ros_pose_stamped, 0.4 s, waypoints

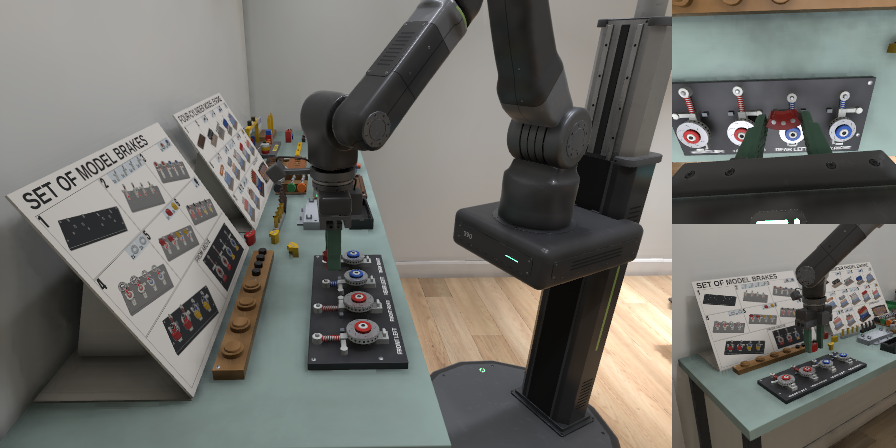R 546 20 77, 0 -1 -100, -36 -93 1, 39. Base. Camera 825 612 405, -40 -83 -38, -90 43 0
pose: {position: {x: 0.5464, y: 0.0204, z: 0.0769}, orientation: {x: 0.983, y: -0.183, z: -0.001, w: 0.005}}
gripper: {position: 0.0388}
base: {forward: 0.0000, left: 0.0000, turn_left: 0.000}

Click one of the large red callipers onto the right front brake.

pose: {position: {x: 0.5094, y: 0.1003, z: 0.0669}, orientation: {x: 0.977, y: -0.213, z: -0.002, w: 0.000}}
gripper: {position: 0.0004}
base: {forward: 0.0001, left: 0.0000, turn_left: 0.000}
